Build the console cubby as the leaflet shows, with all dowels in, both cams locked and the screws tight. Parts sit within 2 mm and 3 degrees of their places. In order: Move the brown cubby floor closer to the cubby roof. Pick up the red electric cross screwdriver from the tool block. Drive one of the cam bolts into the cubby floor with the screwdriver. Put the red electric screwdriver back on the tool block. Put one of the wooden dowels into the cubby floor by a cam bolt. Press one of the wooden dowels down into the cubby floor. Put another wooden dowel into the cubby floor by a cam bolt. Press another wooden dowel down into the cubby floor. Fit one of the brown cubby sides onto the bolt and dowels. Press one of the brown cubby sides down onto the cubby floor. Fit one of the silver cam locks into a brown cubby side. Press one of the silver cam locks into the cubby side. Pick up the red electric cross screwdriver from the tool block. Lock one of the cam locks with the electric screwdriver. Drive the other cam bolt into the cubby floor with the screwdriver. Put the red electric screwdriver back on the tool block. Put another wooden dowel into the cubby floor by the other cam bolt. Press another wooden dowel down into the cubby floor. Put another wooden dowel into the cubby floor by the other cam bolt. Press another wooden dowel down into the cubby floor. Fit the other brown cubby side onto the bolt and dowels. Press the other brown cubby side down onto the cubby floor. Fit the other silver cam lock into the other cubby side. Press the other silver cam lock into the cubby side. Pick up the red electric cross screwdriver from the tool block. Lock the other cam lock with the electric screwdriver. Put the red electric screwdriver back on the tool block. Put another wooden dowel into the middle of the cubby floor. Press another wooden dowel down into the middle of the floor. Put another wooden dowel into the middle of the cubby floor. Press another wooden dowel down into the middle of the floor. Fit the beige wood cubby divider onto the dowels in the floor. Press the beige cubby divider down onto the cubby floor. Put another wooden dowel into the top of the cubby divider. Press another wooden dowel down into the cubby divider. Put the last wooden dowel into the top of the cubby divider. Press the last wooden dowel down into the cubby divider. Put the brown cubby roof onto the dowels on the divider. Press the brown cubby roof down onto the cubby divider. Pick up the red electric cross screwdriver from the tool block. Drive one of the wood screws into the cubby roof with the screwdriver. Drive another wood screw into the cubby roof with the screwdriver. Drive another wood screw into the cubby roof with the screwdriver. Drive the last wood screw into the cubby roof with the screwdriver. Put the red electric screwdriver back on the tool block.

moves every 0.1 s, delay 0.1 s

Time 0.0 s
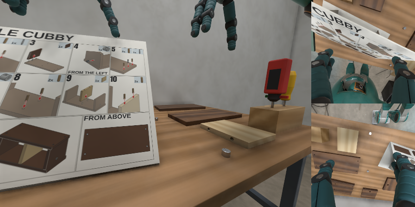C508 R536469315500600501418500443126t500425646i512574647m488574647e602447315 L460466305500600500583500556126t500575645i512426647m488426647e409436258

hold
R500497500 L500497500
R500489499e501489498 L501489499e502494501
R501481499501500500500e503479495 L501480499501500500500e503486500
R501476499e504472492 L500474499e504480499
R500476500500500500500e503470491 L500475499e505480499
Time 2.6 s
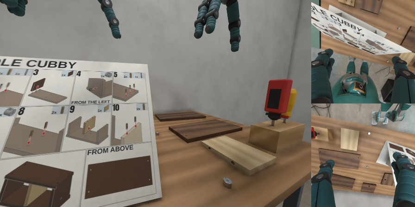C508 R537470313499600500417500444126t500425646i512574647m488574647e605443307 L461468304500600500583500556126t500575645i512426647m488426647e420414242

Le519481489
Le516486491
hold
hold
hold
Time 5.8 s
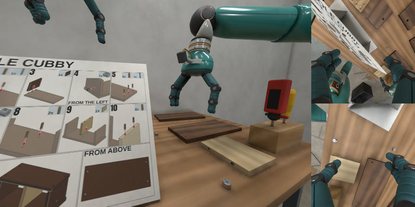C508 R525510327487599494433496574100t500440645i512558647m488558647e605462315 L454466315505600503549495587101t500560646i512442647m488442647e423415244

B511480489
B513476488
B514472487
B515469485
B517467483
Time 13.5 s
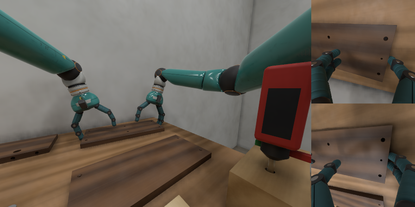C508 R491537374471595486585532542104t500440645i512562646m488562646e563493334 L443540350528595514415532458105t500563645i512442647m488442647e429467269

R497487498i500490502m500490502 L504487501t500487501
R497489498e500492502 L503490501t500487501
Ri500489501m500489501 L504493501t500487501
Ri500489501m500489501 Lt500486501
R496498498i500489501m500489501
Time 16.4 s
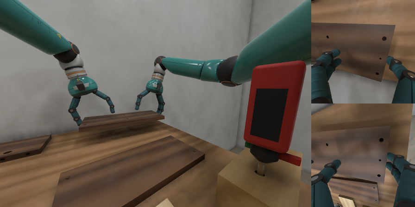C508 R491524375472595486585531543101t500440645i512559647m488559647e561486336 L442526349528595514415531456101t500560646i512442647m488442647e426457267

B497490500
Rm500487501 B496490500
B496490500
B497491500
B497491500
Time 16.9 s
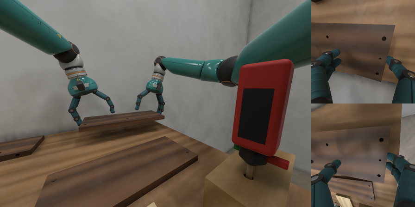C508 R491524375473595486585531543101t500440645i512559647m488559647e561486336 L442526349527595514415531456101t500560646i512442647m488442647e426457267

B497491499
B497491499
B497492500
B497493500
B498494500
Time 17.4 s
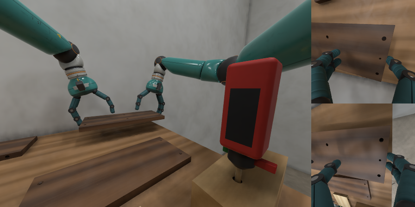C508 R491524375472595486585531543101t500440645i512559647m488559647e561486336 L442526349527595514415531456101t500560646i512442647m488442647e426457267

B498495500
B498496500
B499497500
B500498500
hold
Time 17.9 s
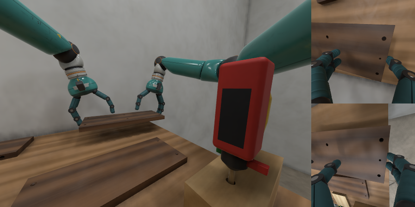C508 R491524375472595486585531543101t500440645i512559647m488559647e562486336 L442526349527595514415531456101t500560646i512442647m488442647e426457267

B499499500
B499498500
B499497500
B499496500
B498495500
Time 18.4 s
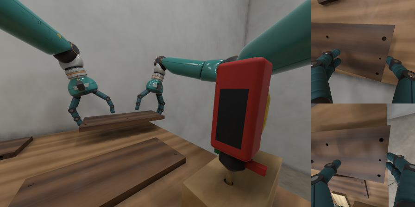C508 R491524375473595486585531543101t500440645i512559647m488559647e562486336 L442526349528595514415531456101t500560646i512442647m488442647e426457267

Lt500483501 B498493500
B497492500
B497492500
B497492500
B497491500
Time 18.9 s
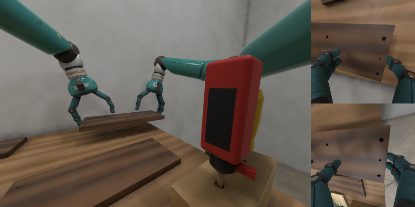C508 R491524375473595486585531543101t500440645i512559647m488559647e561486336 L442526349527595514415531456101t500560646i512442647m488442647e426457267

Lt500484501 B496490500
B496490500
Ri500488500 B497490500
B497491500
B497491500
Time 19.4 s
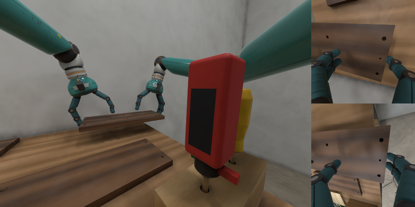C508 R491524375473595486585531543101t500440645i512558646m488559647e561486336 L442526349527595514415531456101t500560646i512442647m488442647e426457267

Ri500488501 B497492500
B497492500
B497493500
Ri500488502 B498494500
B498495499
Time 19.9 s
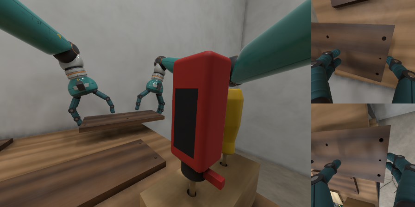C508 R491524375473595486585531543101t500440645i512558646m488559647e561486336 L442527349527595514415531456101t500560646i512442647m488442647e426457267

B499496499
Lt500485501
B499499501
hold
hold
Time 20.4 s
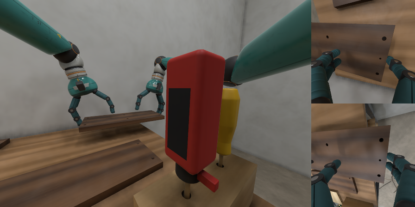C508 R491524375473595486585531543101t500440645i512558646m488559647e562486336 L442527349528595514415531456101t500560646i512442647m488442647e427457267

hold
hold
hold
Ri500488502
hold
hold
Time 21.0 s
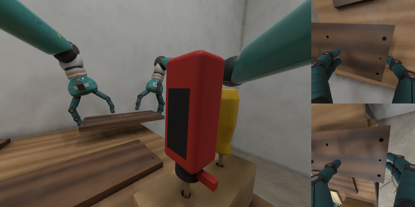C508 R491524375473595486585531543101t500440645i512559647m488559647e562486336 L442527349528595514415531456101t500560645i512442647m488442647e426457267

hold
R490497493 L501499496501500498500
R484498487499498502500 L496499489501499498500
R474498479500497502500 L487498480501498499500
R467499472500496501500i500488501 L480498473501498499500
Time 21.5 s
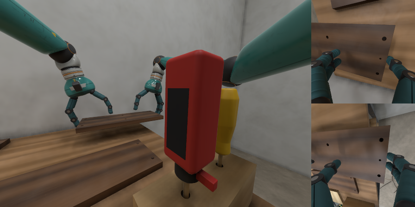C508 R489524373472595485584531544101t500440645i512559647m488559647e561487336 L440527347528595515416532456101t500560645i512442647m488442647e422454265

R462500468499496501500 L476499469501497498500
R460500467499496502500 L474500467501497498500
R460500467500496502500 L474501466501497499500
R461501466500496502500 L475501466500497499500t500484501
R461504466499496502500 L475503467500497499500
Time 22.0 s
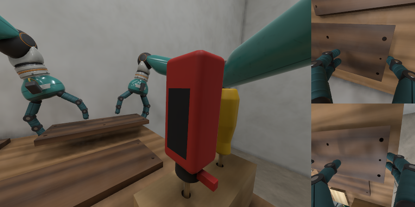C508 R472525359474595484582531549101t500440645i512559647m488559647e551490336 L425528329527595517419532451102t500561645i512442647m488442647e404442250

R461506467499496502500 L475505468501497499500
R465510471499496502500 L478510472501497499500
R471514476e481507496 L484514479501497499500
R482515485499498502500 L493515489t500483501e488510491
R491513493 L501512499
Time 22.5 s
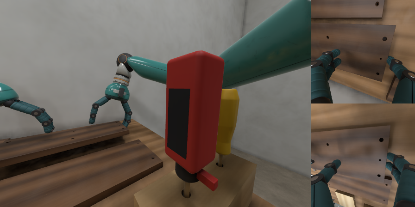C508 R455531345475595483579531553101t500440645i512559647m488559647e539494334 L410534312526595518422532446102t500561645i512442647m488442647e393439237

R495507496i500488500 L505507503
R496501496
Rm500486501 Lt500482502
hold
Ri500488501
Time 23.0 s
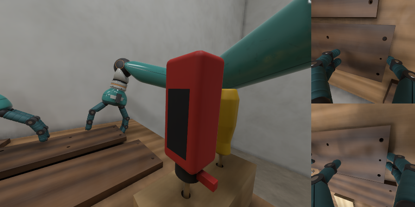C508 R454535344474595482578531554101t500440645i512558646m488559646e539496334 L409538311526595518422532446102t500561645i512442647m488442647e391443237

hold
R496500496i500488502 L505499504
R496501496 L506500504
R497503497 L506502504t500481501
R497503497 L506503505
R497504497 L507503505
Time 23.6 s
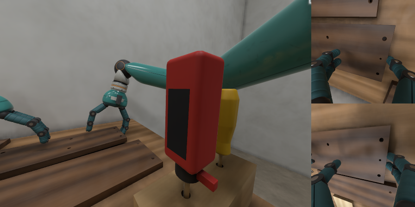C508 R454536344474595482578531554101t500440645i512559646m488559646e539496334 L409539311526595518422531446102t500560645i512442647m488442647e391443237

R497503498 L507502505
R497502497 L507502505
R497502497 L506501505
hold
hold
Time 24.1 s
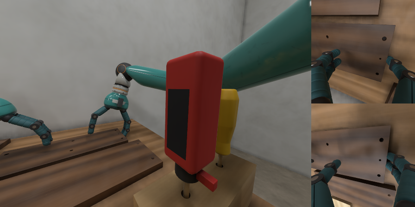C508 R455539345474595482578531554101t500440645i512559647m488558646e540498333 L410541312525595518422531446101t500560645i512442647m488442647e391445239

L506500503501501498500
hold
hold
R496500496 L504500502
R498502497 L501500500
R500504497 L498500498
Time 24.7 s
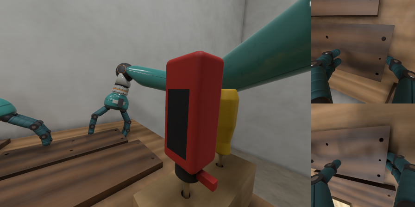C508 R455539345474595483578531554100t500440645i512558647m488558646e540498333 L409541312526595518422531446100t500558646i512442647m488442647e391445239

R502506497499500501500 L496500496t500485501
R502507497m500490501 L496500496t500489501
R502506497i500493501m500493501 L497499497t500493501
R501502497i500496501m500495501 L498495499t500497501
R500495497i500498501m500498501 L499489500t500499500
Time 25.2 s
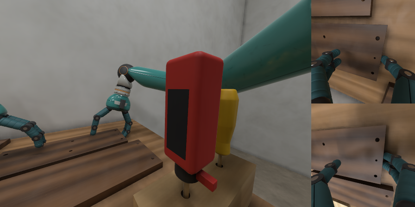C508 R457540345474595483578531554093t500440645i512551647m488551647e542498333 L407541310527595518422532447090t500549647i512442647m488442647e389445236

R499485497i500500501m500500501 L500481500t500502500
R499476499i500501500m500501500 L501476500t500504499
R500478500i500503500m500503500 L500479499t500509499
R500486500i500506499m500506499 L500486499t500509499
R499493500i500506499m500506499 L500493500
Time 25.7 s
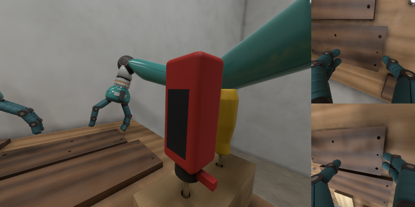C508 R457531344473595482578532554095t500440645i512553648m488553648e542495334 L407531310527594519422533447096t500555646i512442647m488442647e389440233

Lt500503499
hold
hold
Rm500501500e502493502
Re505483505
Re507476506
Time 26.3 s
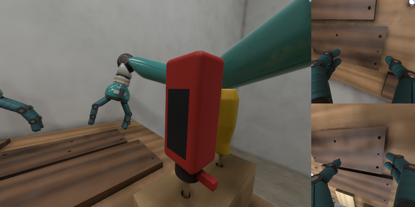C508 R456530344473595482578532554100t500441645i512558647m488558647e542493335 L407530310527594519422533447101t500559645i512442647m488442647e389439233

Re506474506
Re505474505
Re502474504
Re503474502
R501500500e502476501
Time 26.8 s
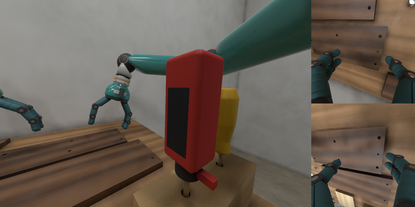C508 R456530344473595482578532554100t500441645i512558647m488558647e544479338 L407530310527594519422533447101t500559645i512442647m488442647e389439233

Re500476501
Re499475500
Re498475499
R500499501e497476498
Re495479498
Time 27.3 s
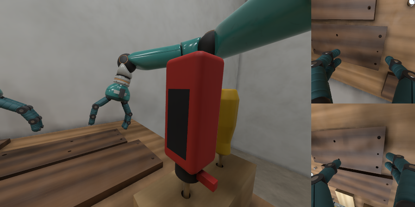C508 R456530344473595482578533554100t500441645i512558647m488558647e544466338 L407530310527594519422533447101t500559645i512442647m488442647e389439233

Re495483498
hold
R500499500
hold
hold
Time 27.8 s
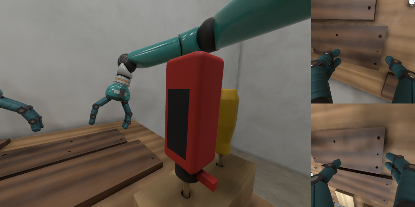C508 R457530344473595482578533554100t500441645i512558647m488558647e543459337 L407530310527594519422533447101t500559645i512442647m488442647e389439233

R507497499t500504500i500497500m500497500
R516494497t500512500i500489500m500489500 L500499500
R528490495t500512500i500489500m500489500 L500498500
R539486494t500502500i500498500m500498500 L500497500
R548482492t500513500i500490500m500490500e547484493 L500496500e500499499
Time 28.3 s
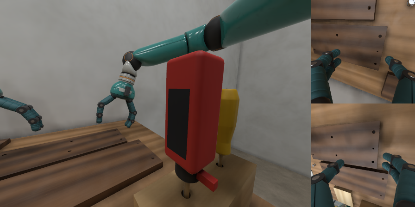C508 R463527343473595482578533554082t500450645i512550647m488550647e550457337 L407530310527594519422533447101t500559645i512442647m488442647e389439233

R553481491500498500500t500498500i500497500m500497500e551484488 L500495500e501497500
R550481491503488501500t500499500 L500494499e501496499
R545483492506478503500t500499500i500497500m500497500 L500493500
R541485493506473505500t500516499i500487499m500487499 L500494500
R539485494506471506500t500503500i500498500m500498500 L500492500
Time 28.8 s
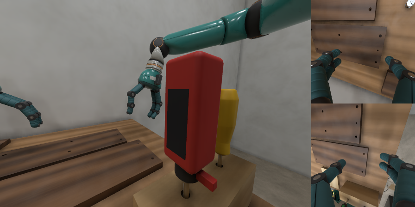C508 R490518338473595483567531568075t500452646i512545647m488545647e576451330 L407527310527594519422533447101t500559645i512442647m488442647e390438232

R538486494506470507500t500497500i500505500m500505500 L500491500
R538486494505470508500 L501490500
R537486494504471509500t500496500 L500491500
R537485494503471509500 L500492500
R537485494502471509500 L500493500
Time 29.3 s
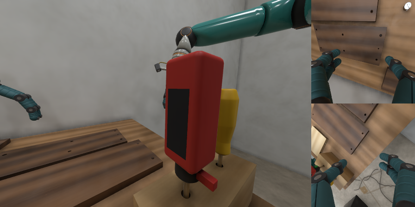C508 R511510334470593478516527595073t500454646i512545647m488545647e597449319 L407522310527594519422533447101t500559645i512442647m488442647e390435231

R537485495501470510500 L500493500
R537485495500470510500 L500494500
R536485495499471509500 L500495500
R532486496498473509500 L500497500
R528487497497476508500 L500498500
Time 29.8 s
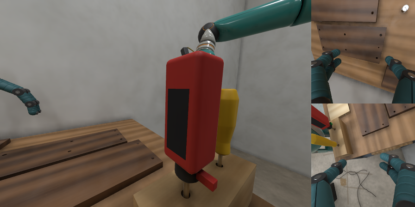C508 R531501331469588464459522589074t500454646i512545647m488545647e608448307 L407518310527594519422533447101t500559645i512442647m488442647e390434230

R520491497497483505500 L500498500
R512495498498489503500 L500498500
R506498500
R502499500
hold
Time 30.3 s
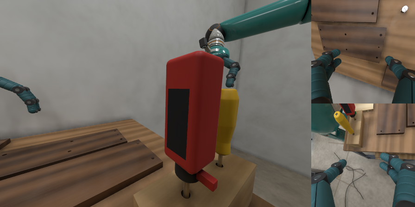C508 R541497329473584452434520573074t500454646i512545647m488545647e610448305 L407517310527594519422533447101t500559645i512442647m488442647e390433229

hold
hold
B506505500
B515513500
B523521501
B526524501
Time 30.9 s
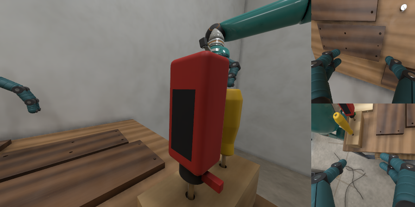C508 R541497329472584453434520573074t500454646i512545647m488545647e609448305 L407517310526595519422532447101t500559645i512442647m488442647e389433230

B524522501
B516515500
B507506500
hold
hold
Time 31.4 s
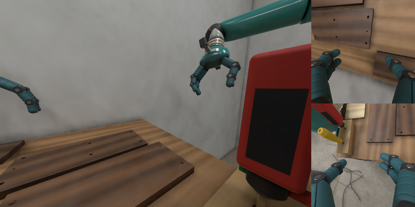C508 R541497329473584452435521573074t500454646i512545647m488545647e611448305 L407518310527594519422533447101t500559645i512442647m488442647e391433229

hold
hold
hold
hold
R501499500
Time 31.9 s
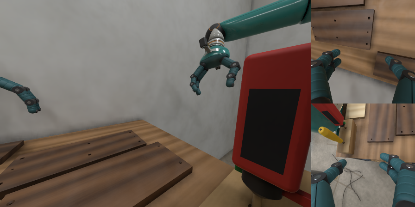C508 R541497329473584452435520573074t500454646i512545647m488545647e610448305 L407518310527594519422533447101t500559645i512442647m488442647e391433229

R502496499499497501500
R504491497499492503500
R507484493497485504500
R507479487495479506500
R498482478494474507500
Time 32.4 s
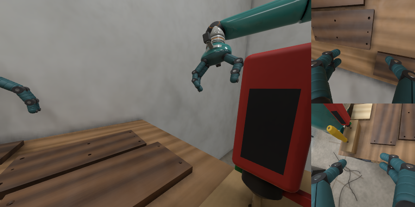C508 R543493327476582448425519564074t500454646i512545647m488545647e610448305 L407518310527594519422533447101t500559645i512442647m488442647e390433229

R489488471493472507500
R481497469491471506500
R476504470491471506500
R473509471490471505500
R472512472490471504500
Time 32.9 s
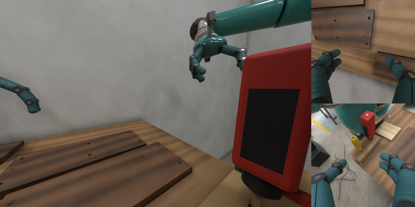C508 R537488312499572430402513515074t500454646i512545647m488545647e601449315 L407518310527594519422533447101t500559645i512442647m488442647e390433229

R471514472489471502500e452506533
R471515473489471501500
R470516474490471501500
R470517475490472500500
R472516476491476499500
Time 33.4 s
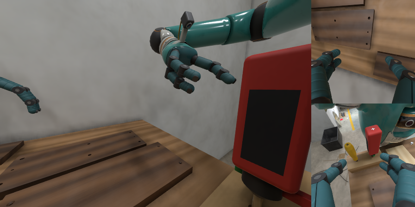C508 R522496297538558428410507458074t500454646i512545647m488545647e573454332 L407518310527595519422533447101t500559645i512442647m488442647e391433229

R477515478493481499500
R490512483497490499500
R503509488499497500500
R506505494
hold
